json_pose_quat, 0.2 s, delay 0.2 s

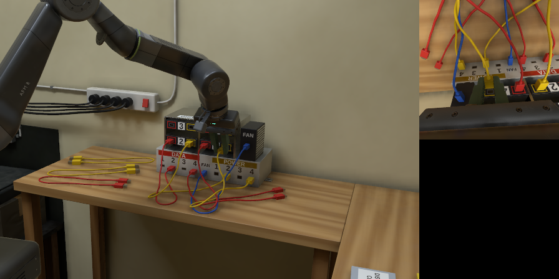R 531 -466 116, 44 -7 -90, 16 99 0, 16. Camera -706 -683 494, 94 19 -27, 20 -98 2
{"arm": {"position": [0.531, -0.466, 0.116], "rotation": [0.226, 0.077, 0.971, -0.016], "gripper": 0.016}}

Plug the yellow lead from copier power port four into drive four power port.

{"arm": {"position": [0.544, -0.469, 0.115], "gripper": 0.000}}
